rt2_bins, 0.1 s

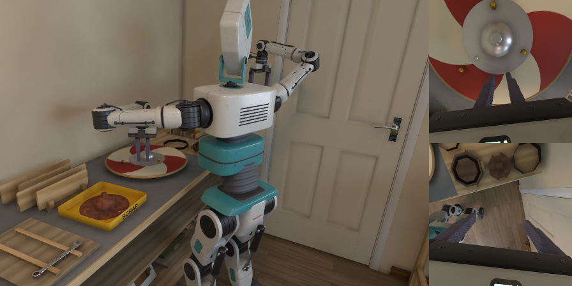R 316 -478 359, 0 0 -100, 0 -100 0, 128. L 440 208 69, 0 0 -100, -62 -79 0, 30. Base. Camera -810 904 684, 68 -64 -35, -67 -74 5

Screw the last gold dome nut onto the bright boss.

0 128 128 128 128 128 128 0 133 133 128 128 128 170 195 128 128 128
